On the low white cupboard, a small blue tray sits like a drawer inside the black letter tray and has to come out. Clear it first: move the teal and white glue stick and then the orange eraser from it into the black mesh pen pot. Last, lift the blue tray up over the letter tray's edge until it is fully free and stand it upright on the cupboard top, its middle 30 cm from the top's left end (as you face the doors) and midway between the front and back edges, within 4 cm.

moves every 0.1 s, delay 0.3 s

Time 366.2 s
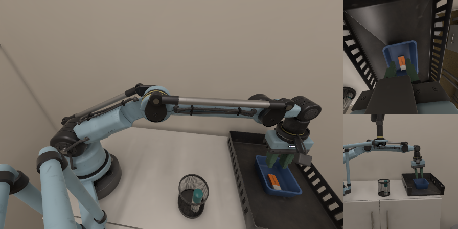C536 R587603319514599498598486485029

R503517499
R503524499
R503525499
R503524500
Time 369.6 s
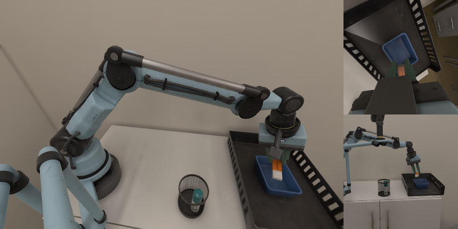C536 R581593316534594497582469453022

R489491494504517489500
R488491493504518489500
R488491493504517490500
R487491492504517490500
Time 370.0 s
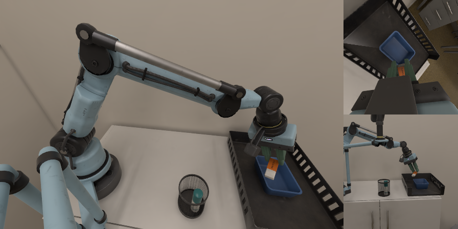C536 R578589314546588493564461434022

R487491492504518489500
R486492492503518489500
R486492491503518489500
R485492492504517490500
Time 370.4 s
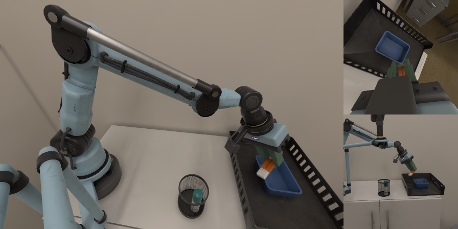C536 R572585311557581484537458418022

R484492492504517489500
R483492491504517489500
R483493491504518489500
R482493491504518490500
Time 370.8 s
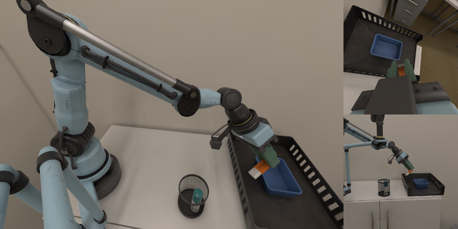C536 R567583308562574475514458410022

R482494492504518489500
R481494491504517489500
R480495492504518489500
R479495492504518490500
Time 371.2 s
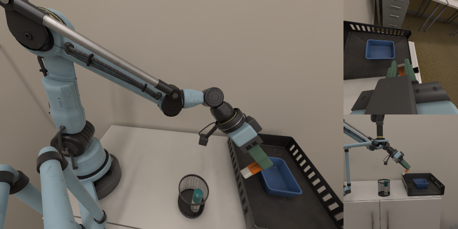C536 R560580305565566463487462408022

R479495492504518489500
R478496492504517489500
R478497492504517489500
R477497493504518490500
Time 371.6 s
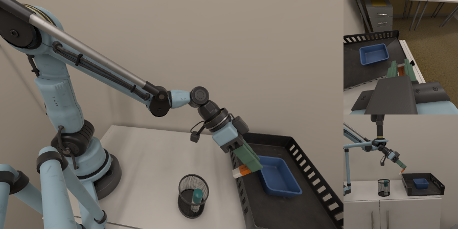C536 R552578302564559451461471413022

R477497493504518490500
R477498494504517490500
R477499494503517489500
R479499495503515490500
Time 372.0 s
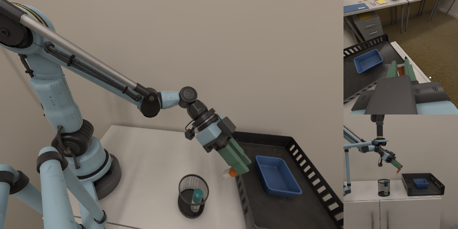C536 R544576299560553440438483424022

R483499496503512492500
R488500497502509495500
R492501499501506497500
R496500499
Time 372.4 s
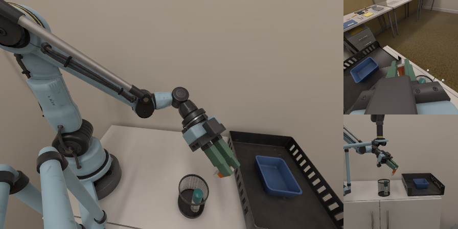C536 R535576297553548430422495438022

R498500500501501499500
hold
hold
R500500500
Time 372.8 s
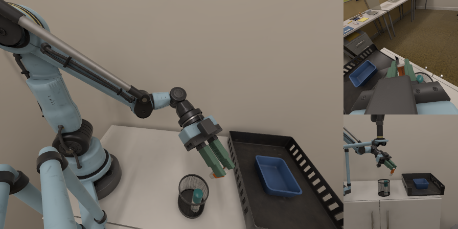C536 R532576296550547427417500444022

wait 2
R489500499
R478501499
R467502499
R465504500
R470510499
